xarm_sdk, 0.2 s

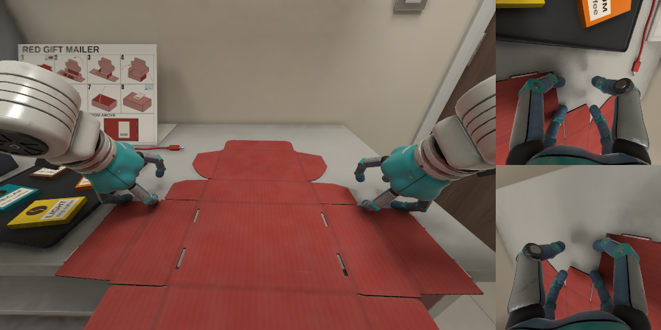R 449 -248 826, 55 -2 -83, -57 72 -39, 56, tips 0 -34 123, 36 0 123, 0 35 123, -35 0 123. L 468 207 825, 55 -2 -83, 61 69 39, 55, tips 0 35 123, 34 0 123, 0 -34 123, -35 0 123. Base. Head 0 32. Camera 165 0 1056, 85 0 -52, 0 -100 0
right.set_servo_cartesian([449.4, -248.3, 825.8, -154.8, 22.7, -131.3])
right.set_gripper_position(378)
right.move_thumb(0.0, -34.4, 123.1)
right.move_index(36.4, 0.0, 123.1)
right.move_middle(0.0, 35.1, 123.3)
right.move_ring(-34.5, 0.0, 123.1)
left.set_servo_cartesian([467.8, 206.7, 824.7, 154.9, 23.2, 128.3])
left.set_gripper_position(373)
left.move_thumb(0.0, 34.6, 123.3)
left.move_index(34.1, 0.0, 122.7)
left.move_middle(0.0, -34.1, 122.7)
left.move_ring(-34.6, 0.0, 123.3)
base.move(0.0, 0.0, 0.0)
head.move(-0.1, 31.6)

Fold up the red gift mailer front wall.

right.set_servo_cartesian([445.8, -244.1, 820.5, -155.5, 22.7, -130.1])
right.set_gripper_position(432)
right.move_thumb(0.0, -34.6, 123.1)
right.move_index(42.2, 0.0, 125.1)
right.move_middle(0.0, 42.2, 124.2)
right.move_ring(-34.8, 0.0, 123.2)
left.set_servo_cartesian([453.2, 210.9, 818.4, 155.0, 22.5, 129.9])
left.set_gripper_position(422)
left.move_thumb(0.0, 34.8, 123.3)
left.move_index(41.1, 0.0, 124.7)
left.move_middle(0.0, -42.1, 124.7)
left.move_ring(-35.2, 0.0, 123.6)
